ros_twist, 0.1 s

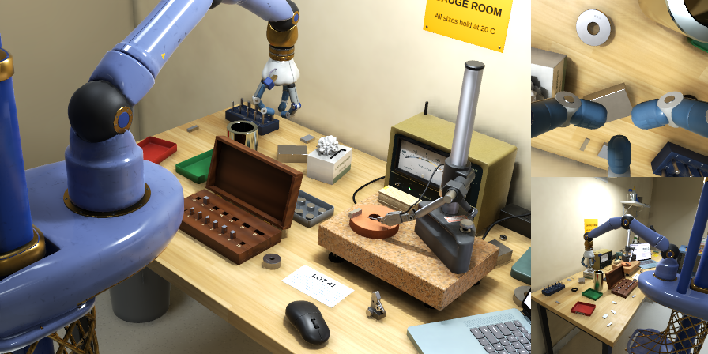R 643 114 154, 0 0 -100, 8 100 0, 22, tips 0 -19 133, 16 9 132, -16 9 133. Base. Camera -638 -1068 942, 63 60 -48, 70 -71 3

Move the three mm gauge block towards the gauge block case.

twist: {linear: {x: 0.000, y: 0.000, z: 0.000}, angular: {x: 0.00, y: 0.00, z: 0.00}}
gripper: {position: 0.022}
thumb: {thumb_x: 0.000, thumb_y: 0.000, thumb_z: 0.000}
index: {index_x: 0.000, index_y: 0.000, index_z: 0.000}
middle: {middle_x: 0.000, middle_y: 0.000, middle_z: 0.000}
cmd_vel: {linear: {x: 0.132, y: 0.000}, angular: {z: 0.00}}
